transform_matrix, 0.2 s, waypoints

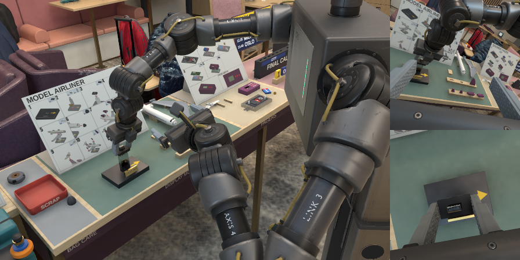R 667 -160 111, 28 -22 -94, -62 -79 0, 47. L 441 55 345, 51 -84 -19, -78 -55 30, 110. Base. Camera 319 826 787, 8 -85 -52, -100 -7 -3
right matrix: 0.736 -0.618 0.278 0.667 -0.577 -0.786 -0.219 -0.160 0.354 0.001 -0.935 0.111; gripper: 0.047
left matrix: 0.354 -0.781 0.515 0.441 0.006 -0.548 -0.836 0.055 0.935 0.299 -0.189 0.345; gripper: 0.110
base: 0.000 0.000 0.000

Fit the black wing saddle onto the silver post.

right matrix: 0.736 -0.618 0.277 0.666 -0.581 -0.786 -0.211 -0.160 0.348 -0.006 -0.937 0.103; gripper: 0.062
left matrix: 0.353 -0.781 0.515 0.440 0.006 -0.548 -0.836 0.055 0.936 0.298 -0.189 0.346
